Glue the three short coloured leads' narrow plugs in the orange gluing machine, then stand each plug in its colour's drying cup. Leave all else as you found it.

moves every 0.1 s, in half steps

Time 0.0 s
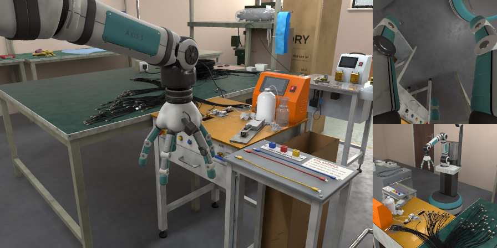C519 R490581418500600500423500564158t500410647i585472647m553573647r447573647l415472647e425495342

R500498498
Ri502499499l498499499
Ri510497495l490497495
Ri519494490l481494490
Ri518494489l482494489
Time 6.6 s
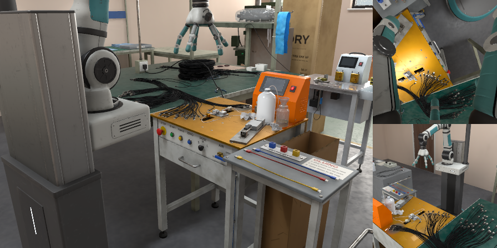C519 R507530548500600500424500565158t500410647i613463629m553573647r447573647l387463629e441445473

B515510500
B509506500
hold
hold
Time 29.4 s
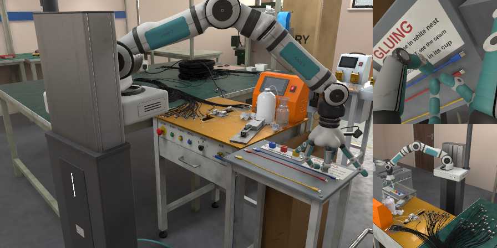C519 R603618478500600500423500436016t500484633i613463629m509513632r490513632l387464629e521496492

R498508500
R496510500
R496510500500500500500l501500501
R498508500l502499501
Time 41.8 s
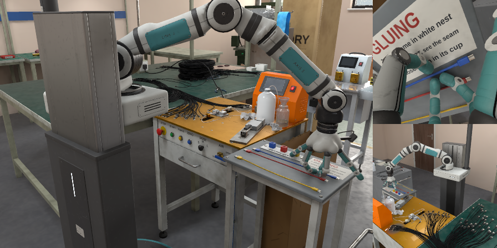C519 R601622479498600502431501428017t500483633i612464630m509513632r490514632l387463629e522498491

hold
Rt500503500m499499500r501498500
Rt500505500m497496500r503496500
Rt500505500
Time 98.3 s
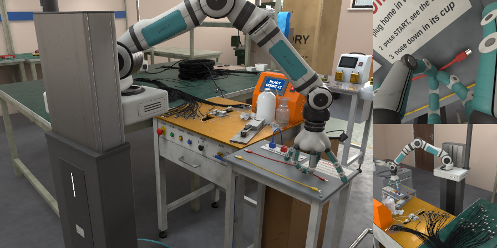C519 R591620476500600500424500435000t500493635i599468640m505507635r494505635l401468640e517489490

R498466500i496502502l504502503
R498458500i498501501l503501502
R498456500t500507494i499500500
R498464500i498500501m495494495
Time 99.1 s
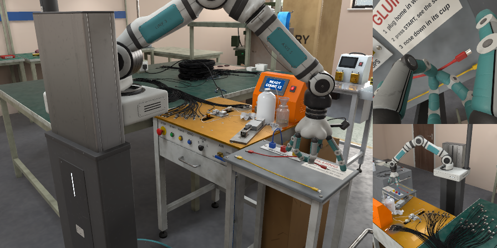C519 R591610476500600500424500435000t500493636i593470643m506507636r494505636l405469643e514483491

Ri498501501l502501501
R496488502i498501501l504501502
R495474507t500508493i498501501
R489450513m495493494l503501501
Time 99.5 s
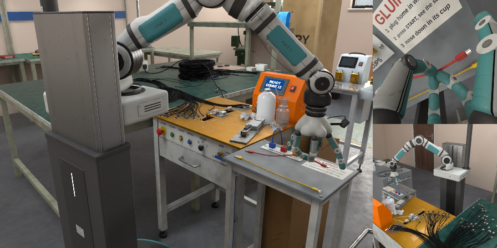C519 R591608476500600500424500435000t500493636i591471644m506507636r494505636l409470644e513481492

R484428520l502501501
R479402528500496500500
R476386537500492500500i499500500r506495494
R473378545500484500500t500509493m494493494r506494494
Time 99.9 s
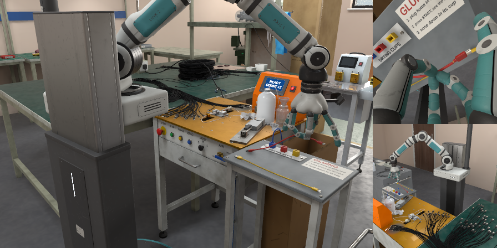C519 R587589482500600500426500433000t500493636i590471645m506507636r494505636l410471645e503469496

R469378552500474500500
R468382560500460502500t500509492
R467386566500450502500
R463400570500438502500
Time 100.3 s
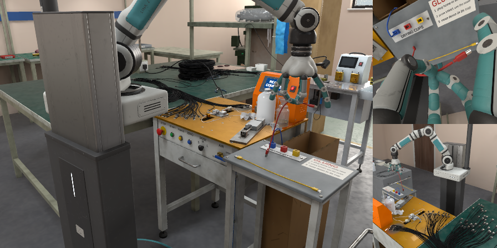C519 R581564494500600500446500416000t500493636i589471645m505507636r494505636l410471645e488457502

R459416573500430502500
R453440571502420502500
R451458571502412500500
R447474570500406500500
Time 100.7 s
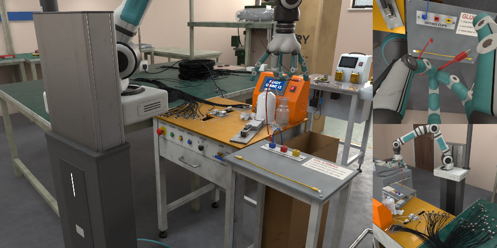C519 R571550510500600500501500400000t500493635i589471645m505507636r494505636l410471645e476450507

R445484570500402502500
R443492570500400502500
R443492570502400502500
R443492570502400502500
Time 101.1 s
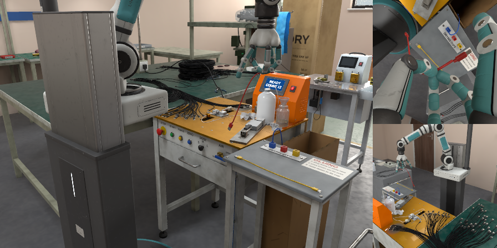C519 R559548525500600500568500427000t500493636i589471645m505507636r494505636l410471645e466447510

R443492570500398500500
R445492570500398500500r507494494
R445490568500400502500
R447492570502400502500
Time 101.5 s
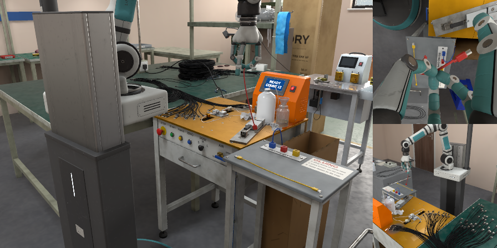C519 R547546540500600499600500493000t500493636i589471645m505507636r494505636l410471645e458445511

R447494574502398502500
R452496577500398500500
R458496581500400500500
R465498586500400502500
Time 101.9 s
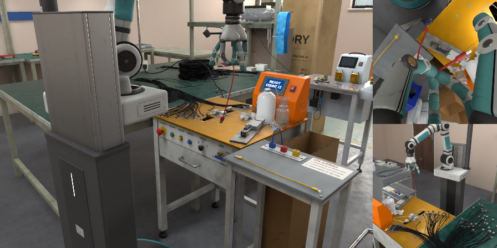C519 R537545557501600499577500563000t500493636i589471645m505507636r494505636l410471645e454445512

R467502590502398502500
R469504592502398502500
R469502592502400500500
R471502591500400500500
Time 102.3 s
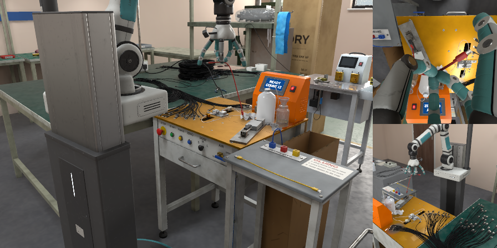C519 R530546577500600499513501599000t500493636i589471645m505507636r494505636l410471645e456446518

R471502591500398500500
R471502590502398502500
R469502590502400502500
R469502592502400500500
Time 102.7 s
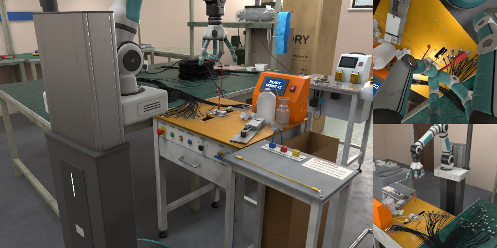C519 R523547597500600499442501581000t500493636i589471645m505507635r494505636l410471645e460448527

R472502593502402498500
R476502599500410496500
R483502606499420490500
R488502616501430486500
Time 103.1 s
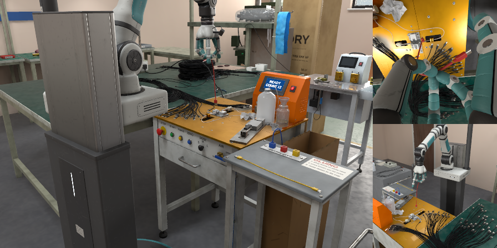C519 R518548619504600499404504527000t500493636i589471645m505507635r494505636l410471645e463453539

R493502623500438482500
R493502627502446478500
R492504630504452477500
R483504628504454479500
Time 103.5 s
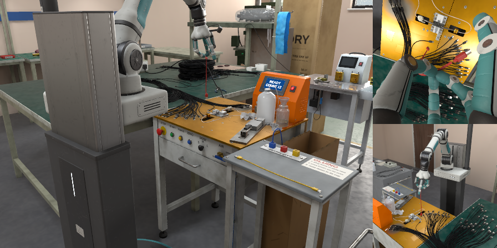C519 R516548647518598503403518485000t500493636i589471645m505507635r494505636l410471645e464462555

R475506625504456483500
R463508623505460487500
R450510618505464491500
R439516611506466495500
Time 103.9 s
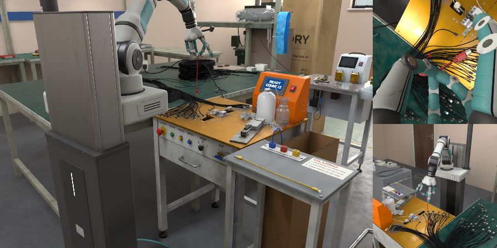C519 R508551674525596512414528457000t500493636i589471645m505507635r494505636l410471645e462475571

R435522605504468496500
R443532584504474498500
R456544559504480498500
R480554522504486500500
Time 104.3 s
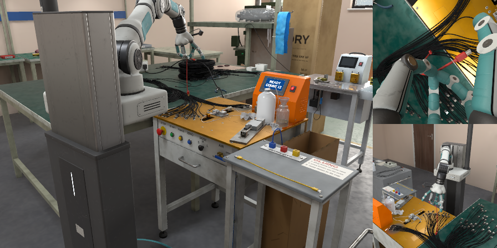C519 R496558694524595518425530441000t500493636i589471645m505507635r494505636l410471645e458491582

R505564489502490500500
R530570457
R547574435
R556572422
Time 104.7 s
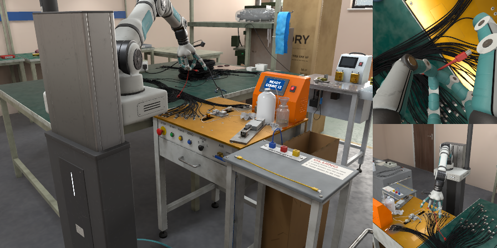C519 R501573687524595519428531438000t500493636i589471645m505507635r494505636l410471645e461487579

R556568418
R550564418
R546562423500500502500
R543562427498500502500
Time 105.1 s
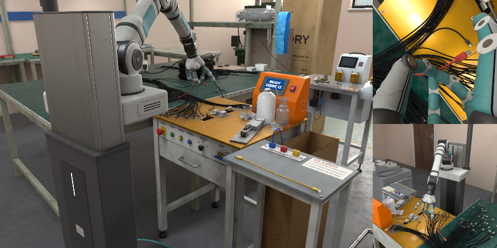C519 R512588671523595520428530438000t500493636i589471645m505507635r494505636l410471645e466480573

R539560432498500502500
R532558436496500502500
R530556441496500504500
R527554449
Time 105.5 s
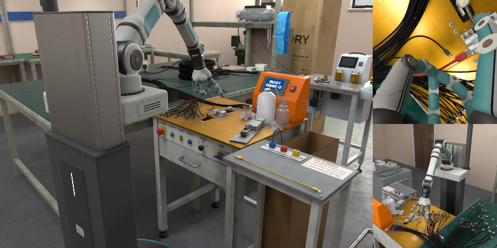C519 R519601657521596518427527437000t500493636i589471645m505507635r494505636l410471645e472481571

R525550455498500502500
R521540466
R514534476
R510524485
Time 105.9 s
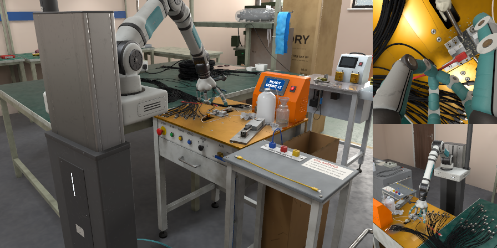C519 R524611650520597517427526437000t500493636i589471645m505507635r494505636l410471645e476483571

R507514489
R503506494
hold
hold
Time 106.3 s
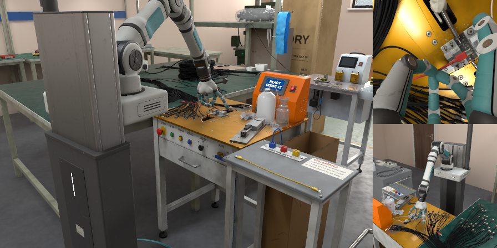C519 R525614649520597517427526437000t500493636i589471645m505507635r494505636l410471645e476484572

hold
hold
hold
R502498496
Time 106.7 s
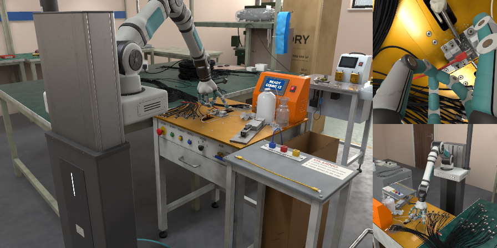C519 R525614649520597517427526437000t500493636i589471645m505507635r494505636l410471645e476484572

hold
R502496496
hold
hold
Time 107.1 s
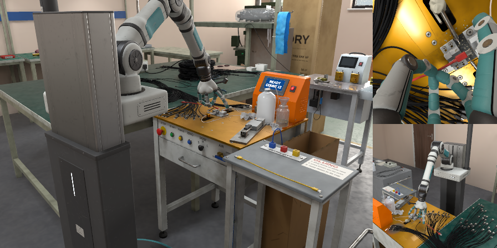C519 R525613649520597517427526437000t500493636i589471645m505507635r494505636l410471645e477484571

hold
R502502498
R504506498498500498500
R504506498
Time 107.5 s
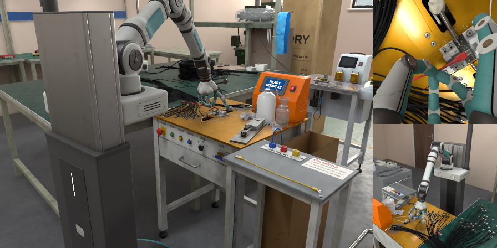C519 R525615649520597516427526437000t500493636i589471645m505507635r494505636l410471645e477485572

R504506498498498496500
R504506498
R500508498
R498504496
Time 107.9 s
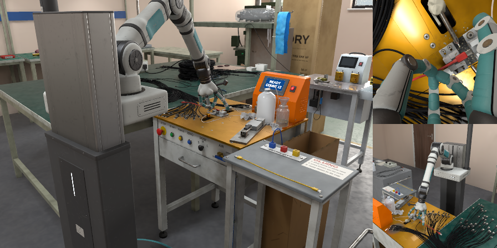C519 R526616649522596515428526436000t500493636i589471645m505507635r494505636l410471645e477486573

R495502494
R495500492
R495500492
R495498494
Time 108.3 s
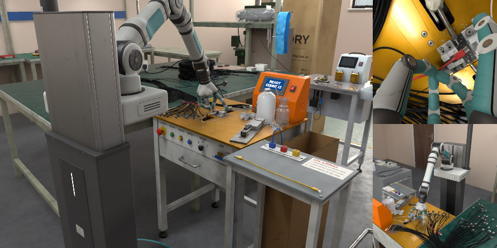C519 R525617648522596515428526436000t500493636i589471645m505507635r494505636l410471645e477486573

R495498494
R500500496
R502502500
R506502501
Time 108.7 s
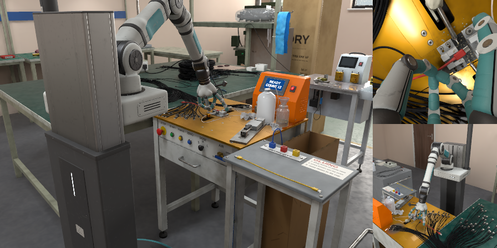C519 R525617648522596515428526436000t500493636i589471645m505507635r494505636l410471645e477486573

R506502503
R502502504
R496500504
R494498503
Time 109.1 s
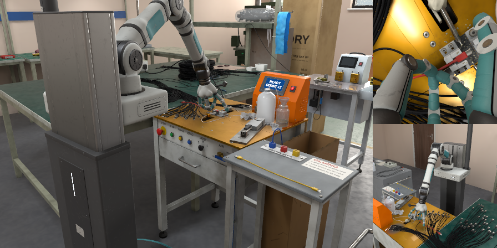C519 R525618649522596515428526436000t500493636i589471645m505507635r494505636l410471645e477487573

R494498503
R496498502
hold
hold
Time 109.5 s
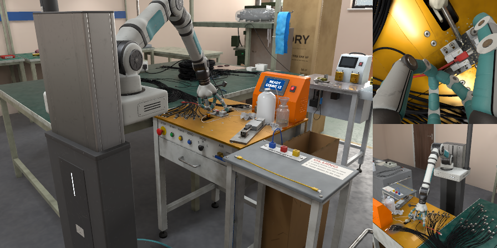C519 R525618649522596515428526436000t500493635i589471645m505507635r494505636l410471645e477488574

hold
R498496500t500507493i502499499m495494494r506495494l498499499
R498494500t500501495i511496494m499499496r502501496l489496494
Rt500493497i515495491m503504497r498507497l484495490
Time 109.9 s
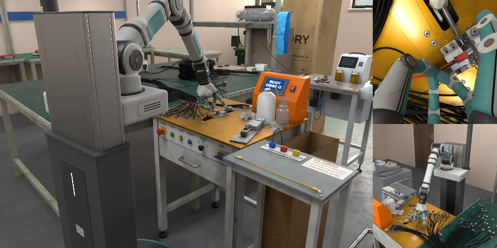C519 R524618649522596515428526436001t500492634i595469642m506507634r494505634l404469642e477488574

Rt500491498i519494487m504506498r496509498l485495490
R498494500i514496490m503506499l488496491
R500490498i509497493r498504500l491497492
R502484496t500499500
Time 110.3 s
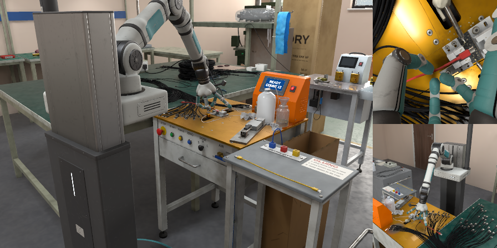C519 R524617650522596515428526436017t500484633i612463630m509513632r490513633l390464631e476487574

R502478496
R500468496l498499498
R500460498l498499498
R500460498
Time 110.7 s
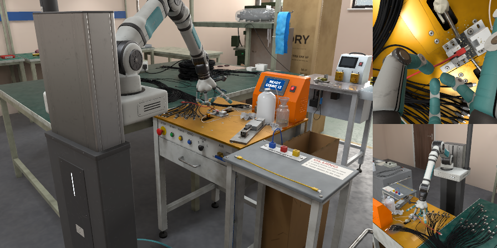C519 R524610650522596515428527436017t500484633i613463629m510513632r490513633l391464633e475483571

R500466498l496499496
R500478498
hold
hold
hold
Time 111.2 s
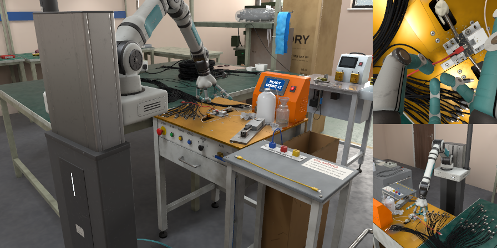C519 R524607650522596515428526436017t500484633i613463629m510513632r490513633l391464633e474481570

Rt500497503m502502503r498502503
Rt500482512m511515512r490514511
Rt500461517m526536518r474536518
Rt500440511m536550511r463551511
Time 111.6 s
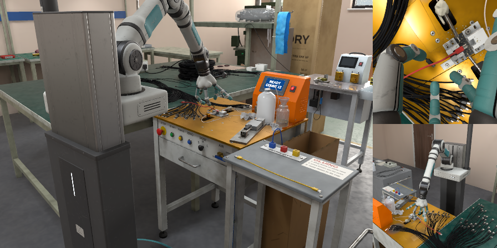C519 R524607650522596515428526436076t500455649i613463629m527537649r473537649l391464633e474481570

Rt500447501m529540502
Rt500467496m519526496r481527496
Rr491512496
Rm504506498
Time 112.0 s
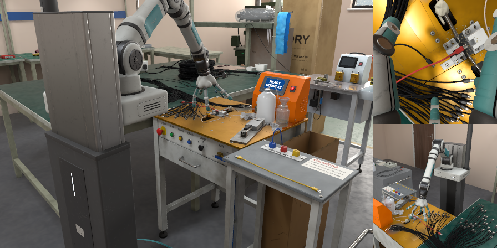C519 R524607650522596515428526436158t500411647i613463629m552571647r448572647l391464633e474481570

hold
R499494494498502502500t500508500m499498500r502498500
R495492488497504506500t500512500m496495500r504495500
R488486481495506511500t500512500m494492500r506493500
